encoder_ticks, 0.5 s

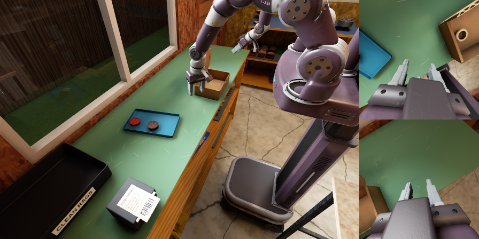R joints 46 36 26 112 -26 -35 3, 406 -472 143, 59 -26 -77, -40 -92 0, 39. L joints -14 38 30 83 12 25 -39, 484 66 123, 6 -10 -99, -67 -74 4, 54. Torso joints 809. Base. Camera 203 791 648, 34 -65 -68, -90 -44 -4
2576,2461,2349,3321,1758,1649,2086,39,1894,2479,2389,2990,2186,2331,1600,54,809,0,0,2048

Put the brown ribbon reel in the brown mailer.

2576,2461,2349,3321,1758,1649,2086,39,2104,2564,2360,2848,2286,2371,1390,54,809,0,0,2048
